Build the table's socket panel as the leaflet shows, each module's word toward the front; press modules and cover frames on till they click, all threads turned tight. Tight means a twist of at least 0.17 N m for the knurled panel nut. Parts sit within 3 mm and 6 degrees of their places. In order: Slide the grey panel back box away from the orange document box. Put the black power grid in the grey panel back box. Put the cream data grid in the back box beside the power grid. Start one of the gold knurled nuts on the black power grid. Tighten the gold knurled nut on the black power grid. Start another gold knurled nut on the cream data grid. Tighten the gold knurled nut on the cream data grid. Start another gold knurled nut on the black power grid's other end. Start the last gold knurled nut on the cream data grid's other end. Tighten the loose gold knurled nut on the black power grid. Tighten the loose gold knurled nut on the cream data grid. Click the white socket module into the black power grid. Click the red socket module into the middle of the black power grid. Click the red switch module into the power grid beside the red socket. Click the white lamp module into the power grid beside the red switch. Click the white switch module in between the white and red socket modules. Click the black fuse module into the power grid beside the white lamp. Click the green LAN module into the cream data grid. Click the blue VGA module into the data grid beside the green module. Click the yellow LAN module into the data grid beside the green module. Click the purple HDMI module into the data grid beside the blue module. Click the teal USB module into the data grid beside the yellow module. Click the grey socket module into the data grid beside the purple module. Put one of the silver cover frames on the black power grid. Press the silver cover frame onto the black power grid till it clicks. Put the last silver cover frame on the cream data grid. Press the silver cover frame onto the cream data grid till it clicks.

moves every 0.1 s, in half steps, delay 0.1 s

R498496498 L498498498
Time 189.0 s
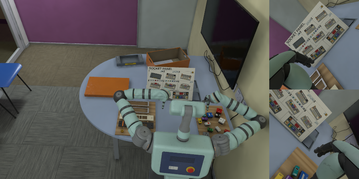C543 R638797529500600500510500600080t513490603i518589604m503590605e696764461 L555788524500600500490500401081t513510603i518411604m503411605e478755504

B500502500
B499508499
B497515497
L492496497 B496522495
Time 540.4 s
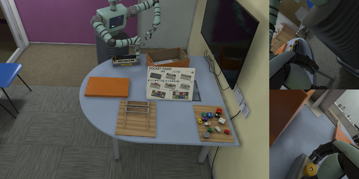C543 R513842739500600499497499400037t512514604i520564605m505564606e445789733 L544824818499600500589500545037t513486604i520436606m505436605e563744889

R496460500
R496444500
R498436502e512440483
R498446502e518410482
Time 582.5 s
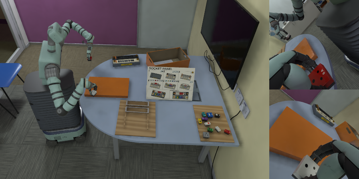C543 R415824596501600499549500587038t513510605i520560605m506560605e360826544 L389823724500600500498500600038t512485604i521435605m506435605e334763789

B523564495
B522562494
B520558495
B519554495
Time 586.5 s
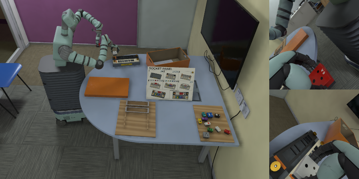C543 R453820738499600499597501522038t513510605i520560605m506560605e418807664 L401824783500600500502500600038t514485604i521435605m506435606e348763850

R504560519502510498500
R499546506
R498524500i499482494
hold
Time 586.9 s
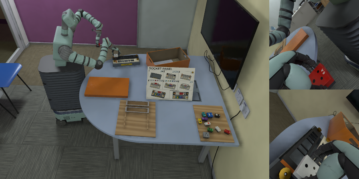C543 R454832742500600499599500516038t513510605i520560605m506560605e416811669 L401824783500600500502500600038t514485604i521435605m506435606e349763850

hold
hold
R505498507
R515500514502502500500
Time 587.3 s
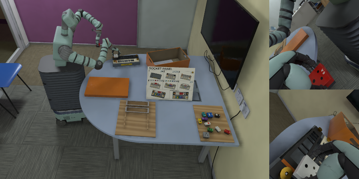C543 R455833743500600499599500516038t512509605i522560605m506560605e415811669 L401824783500600500502500600038t514485604i521435605m506435606e348763850

R518500516
R519500514
R517500514502502498500
R516500516t505539487i497483495
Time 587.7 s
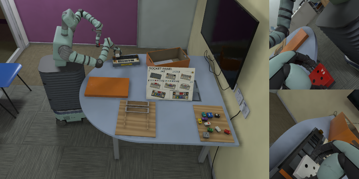C543 R459834746500600500599500515038t512509605i522559605m506560605e416810672 L401824783500600500502500600038t514485604i521435605m506435606e348763850

R516500516
R515498514502500498500
R507498507
hold
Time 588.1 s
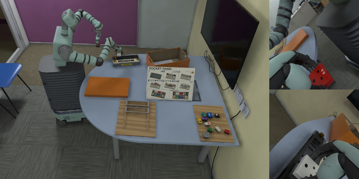C543 R463834750500600501599500514038t514510604i521560605m506560605e416807676 L401824783500600500502500600038t514485604i521435605m506435606e348763850

hold
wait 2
R500504498500502502500
R500510496
R498516496
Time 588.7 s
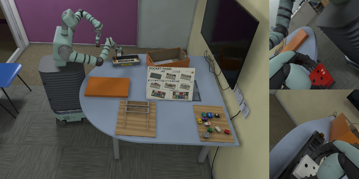C543 R463835750500600501599500513038t514510604i521560605m506560605e416808676 L401824783500600500502500600038t514485604i521435605m506435606e348763850

R498520498
R498512498
R498502498
hold
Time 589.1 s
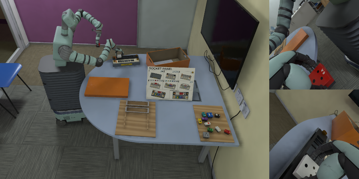C543 R463839750500600501599500513038t514510604i521560605m506560605e415809676 L401824783500600500502500600038t514485604i521435605m506435606e348763850

hold
R498506498t505544484i497480494m498479491
R498516498t506546482i496478493m498477490
R498520498t506547481
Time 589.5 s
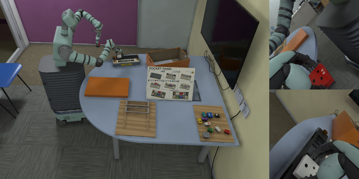C543 R463841750500600501599500513038t514510605i522560605m506560605e415809676 L401824783500600500502500600038t514485604i521435605m506435606e348763850

R498520498
R498520498i497478492
R498516498t504546481i497477492
R498504498
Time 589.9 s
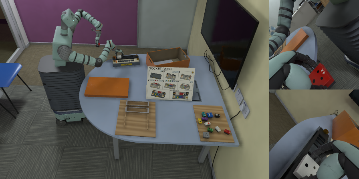C543 R463842750500600502599500513037t514510604i520560605m507560605e415810676 L401823783500600500502500600038t514485604i521435605m506435606e349763849

R498492498
R498490498
Lt502463486m499520493
hold
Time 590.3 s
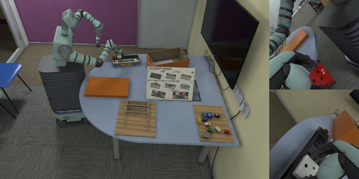C543 R463841750499600501599500513037t514509604i520559605m507560605e415810676 L401824783500600500502500600038t514485604i521435605m506435606e349763850

hold
R498494498t502538489i498482495m498483493
R498496498t500513499i499494499m499494499
Rt500499500i500501500m500501500
R498494498t500499500
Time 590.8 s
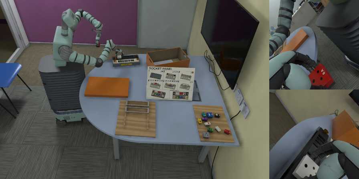C543 R463841750500600501599500513039t514508605i521560605m506560606e415810676 L401823783500600500502500600038t513485604i521435605m506435606e348763850

R498474498t500499500i500502500m501502500e508484501
R496452496500498500500t500499500i500502500m500502500 L500498496500498500500
R490442485500492500500t500497500i500505500m500505500 L513498491500490500500
R481444470500482500500t500496500i500510500m499510500 L530500485500480500500
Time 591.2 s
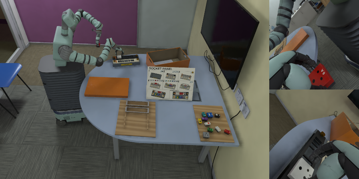C543 R463835749500600501599500514044t514506605i521563605m507563606e416808676 L402824783500600500500500600038t513485604i521435605m506435606e349763850

R467460448500466500500t499498500i499508500 L551500477500466500500
R455478427500452500500t499501500 L568502469500454500500t505463486
R447488412500442500500t499502500m499502500 L584502463500444498500
R441492405498438502500t500502500i500501500 L593504459500438498500
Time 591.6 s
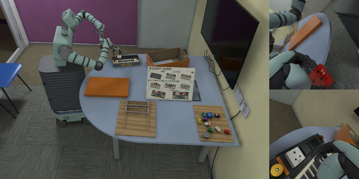C543 R455828737501600502591499542055t513504605i520571605m506572606e417809661 L414825778499600500472500596038t513485604i521435605m506435606e356766848

R440492403498436502500t500502500 L597504460500436498500
R440492403500436502500 L597502460500436498500
R440492403500436502500 L597502458500434496500
R441492405498436502500 L597504458502434496500
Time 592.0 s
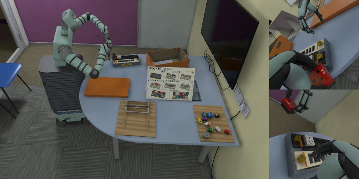C543 R442826716501600501561498579053t513506605i520572605m505572606e411812635 L436827769498600500431499572038t514486604i521435605m506435606e371768841

R441492405498436502500e449494412 L597504460500434496500
R441492405498436502500e446492422 L597504460500434496500
R439492405498436502500e445484428 L597504460500434496500
R441492405500436502500e447478434 L596504462500436496500
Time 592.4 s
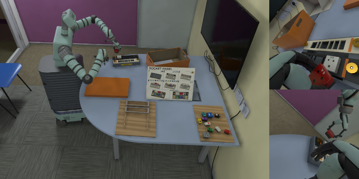C543 R430825696501600501517499598053t513506605i520572605m505572606e399810615 L458828760499600500405499531038t514486604i521435605m506435606e388770827

R447494414500442502500e453478447 L586506465502442496500
R453494427498450504500e464478458 L572508469502450498500
R463494446498462504500 L550512481500464498500
R474494463498472502500 L529514489500478496500
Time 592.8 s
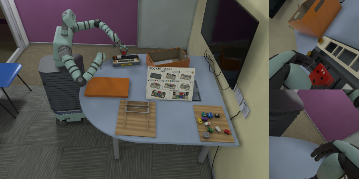C543 R419824678501600501477499597053t513506605i520572605m505572606e388806602 L476831753498600500400498491038t514486604i521435605m506435606e401772807

R486496482 L512508497500490496500
R492496497500496502500
R496498502 L498498502
hold
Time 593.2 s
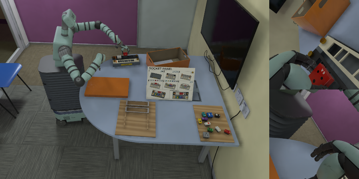C543 R417823675500600501468499595053t513506605i520572605m505572606e385804599 L479833752500600500401500484038t514486604i521435605m506435606e404774801

hold
hold
L496496504
hold
L498496504
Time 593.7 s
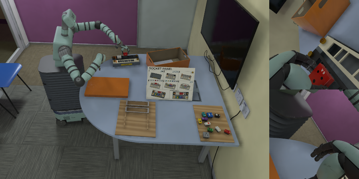C543 R417824675500600501468499595053t513506605i520572605m505572606e385804599 L478833752500600500401500484038t514486604i521435605m506435606e404774802

hold
hold
hold
L496510504504500500500
L495522506506502501500
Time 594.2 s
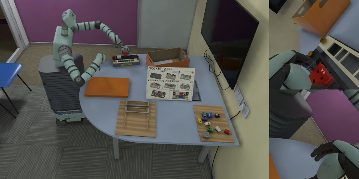C543 R417824675500600501468499595053t513506605i520572605m505572606e385804599 L479833752500600500401500484038t514486604i521435605m506435606e404774802

L498526504504502500500e503512488
L498524502
L498512500
L496504502
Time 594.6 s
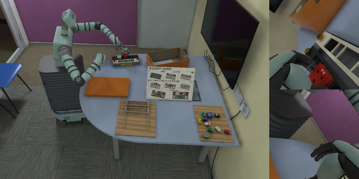C543 R417824675500600501468499595053t513506605i520572605m505572606e385804599 L479838753500600503401500485038t514486604i521435605m506435606e404776800

hold
hold
L498504502t503459483i498521495m498523491
L498514502t504457480i497523494m498524490
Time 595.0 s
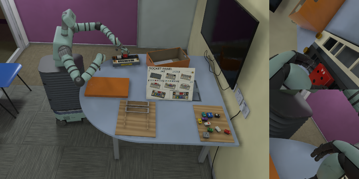C543 R417824675500600501468499595053t513506605i520572605m505572606e385804599 L478839753500600503401500485038t514486604i521435605m506435606e404777800

L498520502t504456480
L498520502
R500498504 L498522504
L498518504i498524493
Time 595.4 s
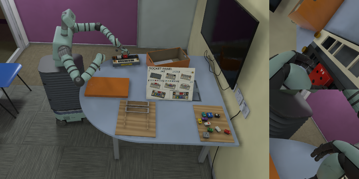C543 R416823675500600501468499595053t513506605i520572605m505572606e385804599 L478842752500600503401501485038t513485604i519435605m504435605e404779800

L498504504
L498494504
L498492504
hold
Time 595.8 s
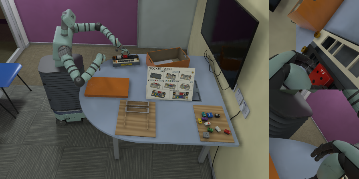C543 R417824675500600501468499595053t513506605i520572605m505572606e386804599 L479842752499600503401500485038t514486604i519435605m504436605e404779800

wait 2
L496496504t503465488i499518496m500518494
L496498504t501487498i500506499m500506499
Lt500501500i500499500m500499500
L498494504t500501500
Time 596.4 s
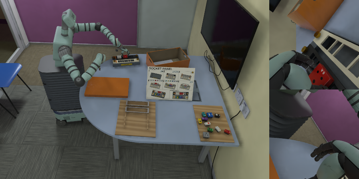C543 R417824675500600501468499595053t513506605i520572605m505572606e385804599 L478841752499600503401500485039t514486604i520435605m505435605e404779800

L498476504t500502500i499499500m500499500
L498456502t499502500i499498500m500498500
L496448500t499506499i500494500m500494500
L496454500t499509500i500490500m500490500
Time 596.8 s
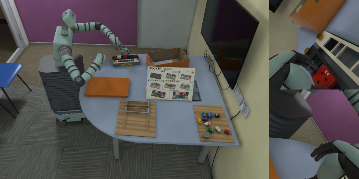C543 R417824675500600501468499595053t513506605i520572605m505572606e385804599 L479837753500600503401500485043t514489605i519433605m505433605e404776801

L498472502t499507500i501493500m500493500
Lt500503500i501498500m501498500
L498496502i500502500
Lt500499500i500502500
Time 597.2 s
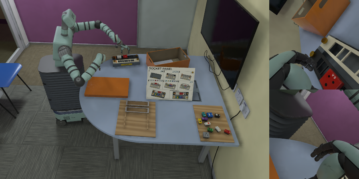C543 R417824675500600501468499595053t513506605i520572605m505572606e385804599 L478831753500600503401500485059t513496604i520424605m505425605e404773801

Lm500501500
B499497501
B496491502
B493484503
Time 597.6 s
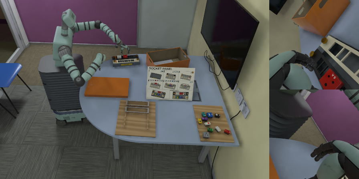C543 R417824675500600500468500595053t513506605i520572605m505572606e385804599 L478831753500600503401500485057t513496604i520426605m505426606e403773801

B491477504
B489471505
B486465506
B484459507
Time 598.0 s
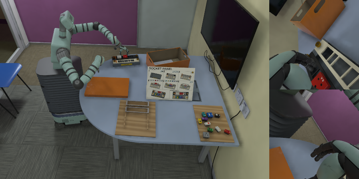C543 R414824664500600500467500594053t513506605i520572605m505572606e384804590 L475831743500600503401500484057t513496604i520426605m505426606e400773792

B482454508
B480450509
B479446510
B477442511
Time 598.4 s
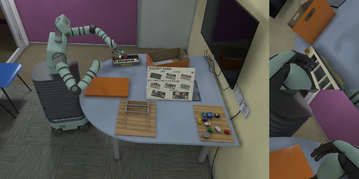C543 R411824645500600500465500593053t513506605i520572605m505572606e383804571 L469831725499600503402500481057t513496604i520426605m505426606e393773773

B476438511
B475436511
B475435512
B474434512
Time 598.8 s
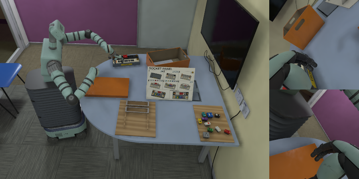C543 R407824619500600501461499592053t513506605i520572605m505572606e381804545 L463831702499600503403500478057t513496604i520426605m505426606e385773748

B474433512
B474434512
B475435512
B476437511
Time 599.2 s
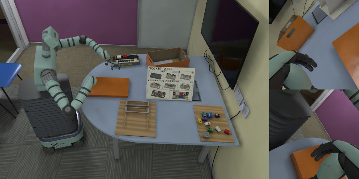C543 R403824589500600501457499591053t513506605i520572605m505572606e381804510 L456831673499600503404500474057t513496604i520426605m505426606e376773713

B476439511
B477442511
B479447510
B481451509
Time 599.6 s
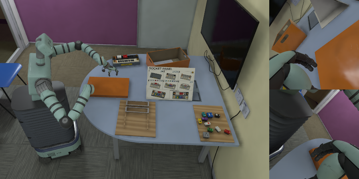C543 R402824567500600501455499589053t513506605i520572605m505572606e382804491 L451831653499600503404500471057t513496604i520426605m505426606e371773694

L498498504500500500500 B482455508
B484461507
B487467506
B489472505
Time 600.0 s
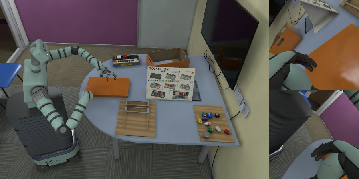C543 R401824549500600501453499588053t513506605i520572605m505572606e383804472 L448831637499600503405500469057t513496604i520426605m505426606e367773674

L497500506 B492478504
B494485502
B497492501
B499497501
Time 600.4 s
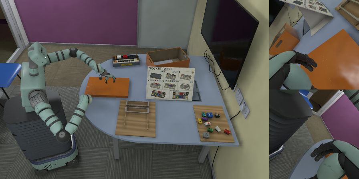C543 R401824541500600501452499588053t513506605i520572605m505572606e384804462 L447831629499600503405500468057t513496604i520426605m505426606e365773664

B501495501
B503489502
B504482503
R501500492500500500500 L501496492 B505476503
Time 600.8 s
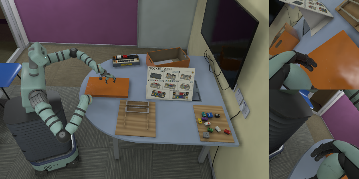C543 R402823540500600500451500587053t513506605i520572605m505572606e385804460 L449831628499600503406500467057t513496604i520426605m505426606e366773662

B507469504
B508463505
B509459506
B510454507
